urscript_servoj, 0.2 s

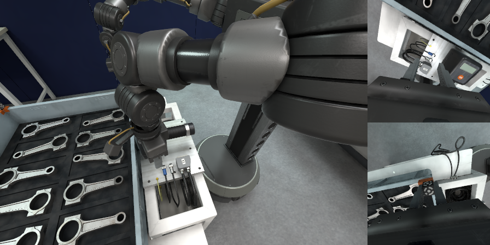R joints 110 40 -125 94 -67 14 -118, 552 -358 177, 0 0 -100, -99 17 0, 25. L joints 111 17 -114 92 -72 19 -12, 558 156 231, 0 0 -100, 7 -100 0, 47. Torso joints 688. Base. Camera 582 393 632, -30 -60 -75, -90 43 1
servoj([1.9152, 0.6969, -2.1769, 1.6330, -1.1734, 0.2382, -2.0678]) # right
rq_move(197) # right
servoj([1.9311, 0.3018, -1.9911, 1.6063, -1.2481, 0.3333, -0.2160]) # left
rq_move(146) # left
set_torso([0.688])
set_base([0.000, 0.000, 0.0000])

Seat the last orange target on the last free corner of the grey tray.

servoj([1.9118, 0.6974, -2.1774, 1.6356, -1.1708, 0.2345, -2.0656]) # right
rq_move(255) # right
